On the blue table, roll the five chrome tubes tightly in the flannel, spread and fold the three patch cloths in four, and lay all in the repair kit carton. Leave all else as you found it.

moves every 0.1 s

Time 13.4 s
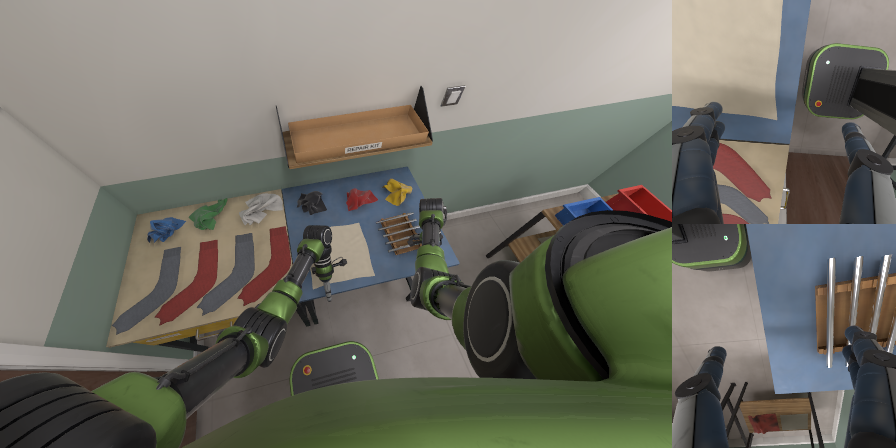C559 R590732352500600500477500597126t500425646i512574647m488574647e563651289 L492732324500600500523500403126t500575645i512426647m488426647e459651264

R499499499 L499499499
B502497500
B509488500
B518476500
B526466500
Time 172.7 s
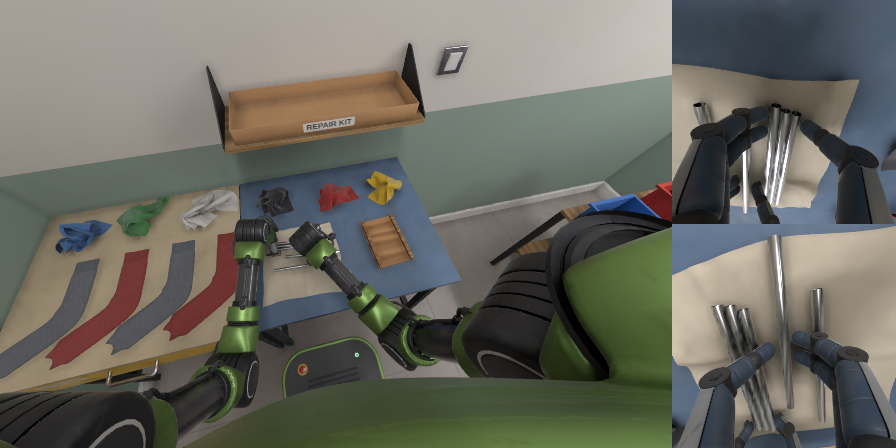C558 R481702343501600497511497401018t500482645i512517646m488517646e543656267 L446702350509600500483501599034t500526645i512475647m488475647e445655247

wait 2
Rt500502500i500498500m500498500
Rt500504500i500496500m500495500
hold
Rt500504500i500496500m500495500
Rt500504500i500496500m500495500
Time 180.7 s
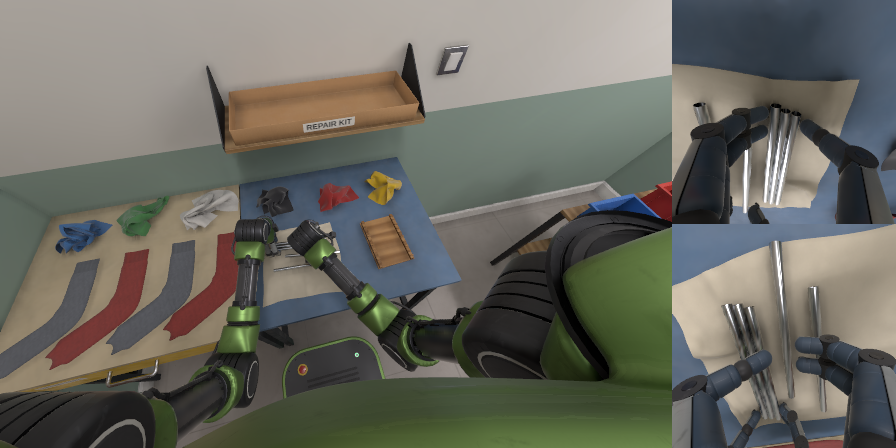C558 R480698344500600500507500400022t500480630i512519631m488519631e543656266 L446702350509600500483501599034t500526645i512475647m488475647e445655247

R500504499t500502499i500498499m500498499
R501507499t500502500i500498500m500498500
R501509499
R501509499
R501510499
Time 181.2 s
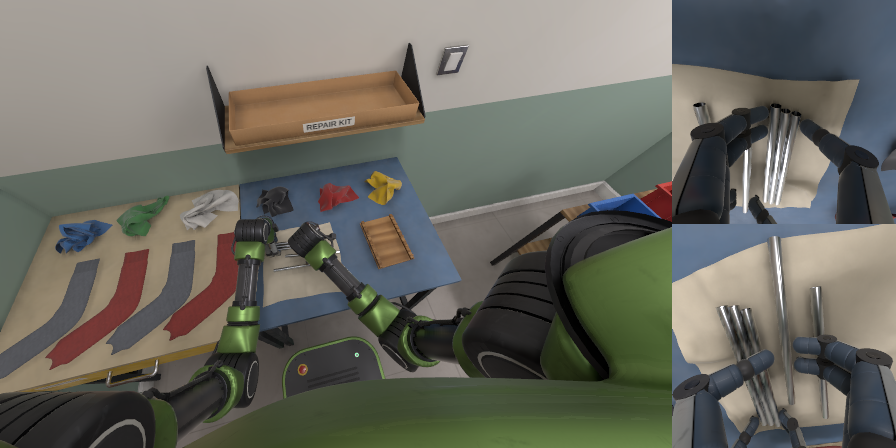C558 R481701344500600500507500400018t500482629i512517631m488517631e543656266 L446702350509600500483501599034t500526645i512475647m488475647e445655247

R500509498
R500508498
R500507499
R501506499
R501504499
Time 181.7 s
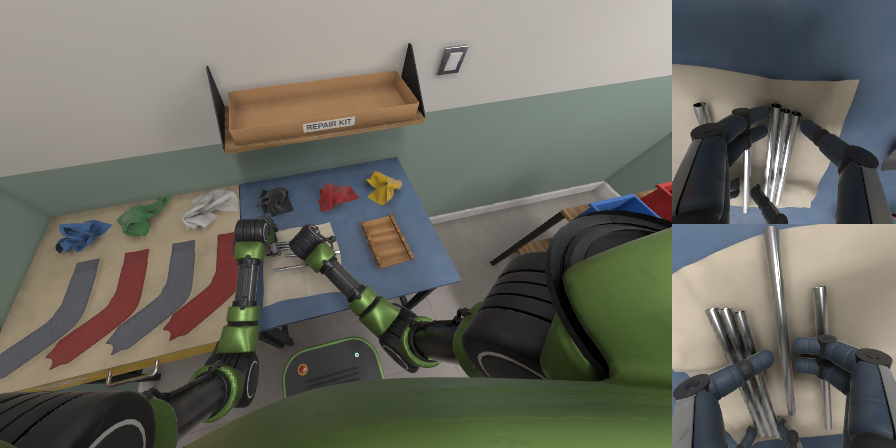C558 R481705344500600500507500400018t500482629i512517631m488517631e543656266 L446702350509600500483501599034t500526645i512475647m488475647e445655247

R501502499
hold
hold
R500501499t500505500i500495500m500495500
hold
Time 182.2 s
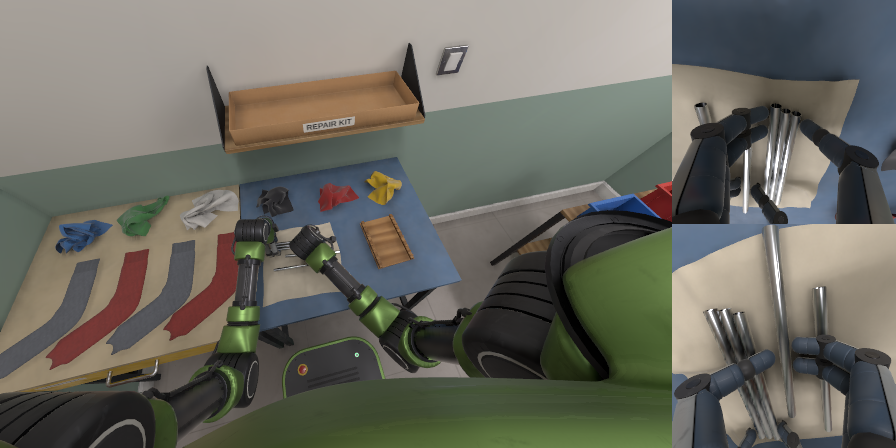C558 R481705344500600500507500400014t500484630i512515631m488515631e543656266 L446702350509600500483501599034t500526645i512475647m488475647e445655247

Rt500505500i500495500m500495500
Rt500505500i500495500m500495500
R501502499t500505500i500495500m500495500
Rt500505500i500495500m500495500
Rt500501500i500501500m500499500
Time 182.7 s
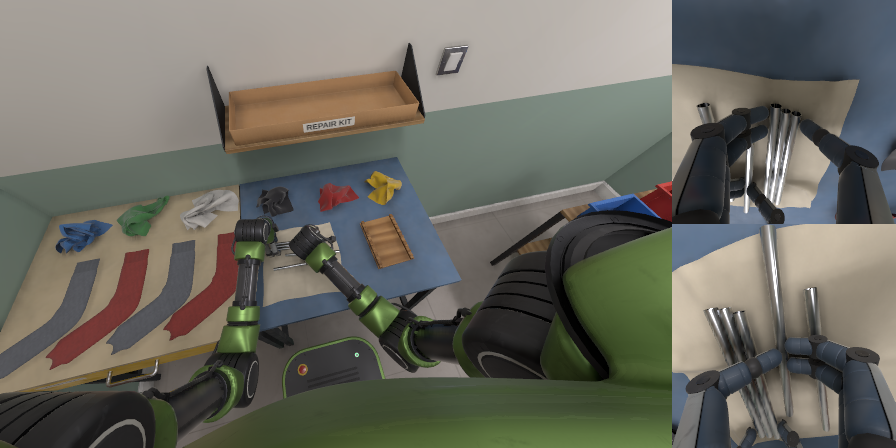C558 R480705344500600500507500400003t500489630i512509631m488509632e543656266 L446702351509600500483501599034t500526645i512475647m488475647e445655247

Rt500502498i500499499m500498498
Rt500503497i500498498m500497498
Rm500497498
R501502499t500503498
Rt500503499
hold
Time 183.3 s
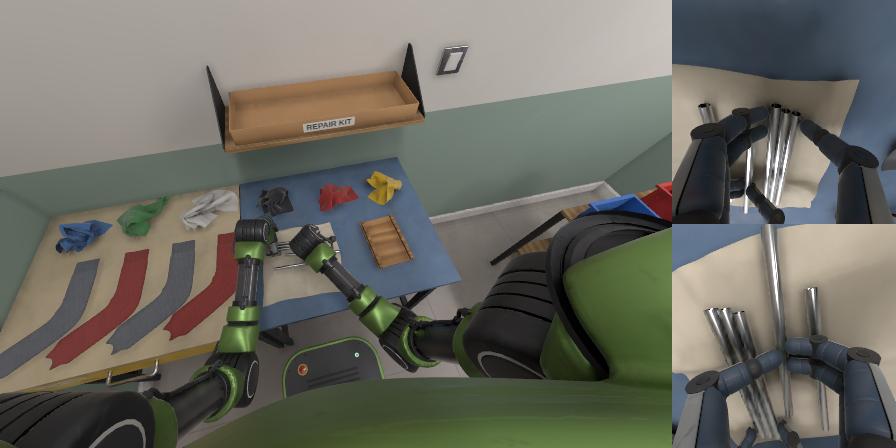C558 R480705344500600500507500400003t500490629i512510630m488510631e543656266 L446702351509600500483501599034t500526645i512475647m488475647e445655247

hold
R501500499
R501497499
R501494499
R500491499
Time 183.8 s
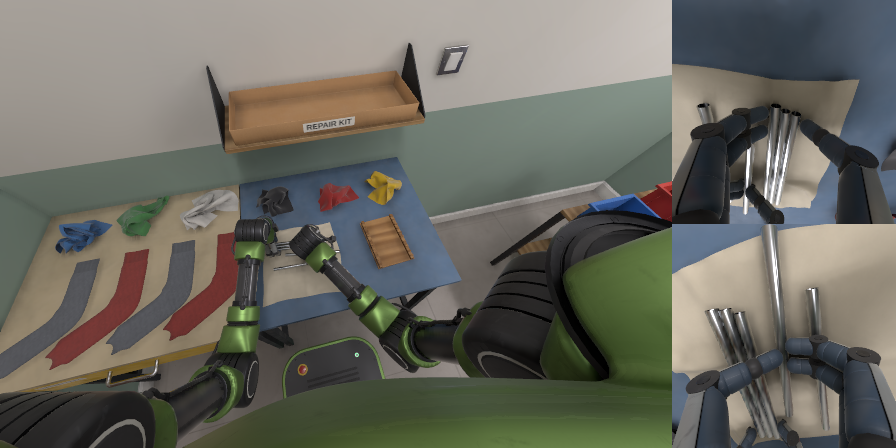C558 R481704344500600500507500400003t500490629i512510630m488510631e543656266 L446702350509600500483501599034t500526645i512475647m488475647e445655247

R500489499
R500489499
R500490499
R500492499
R500494499
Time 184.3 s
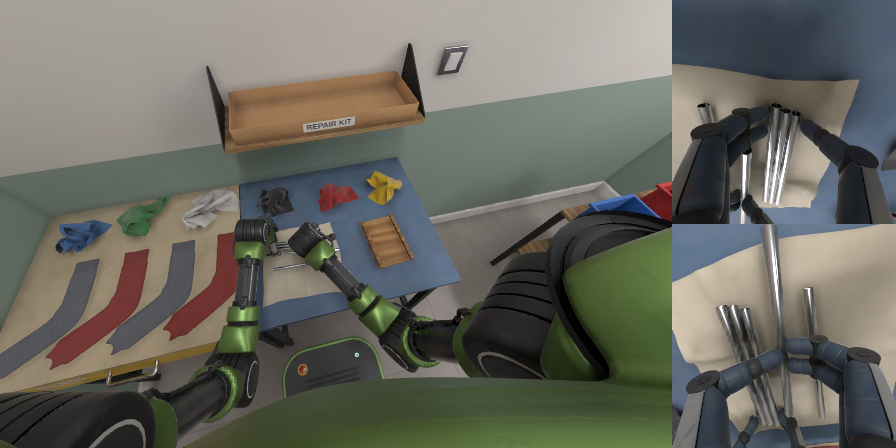C558 R481700343500600500507500400003t500490629i512510630m488510631e543656266 L446702350509600500483501599034t500526645i512475647m488475647e445655247

hold
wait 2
R501500500
hold
R501499500
R501499502
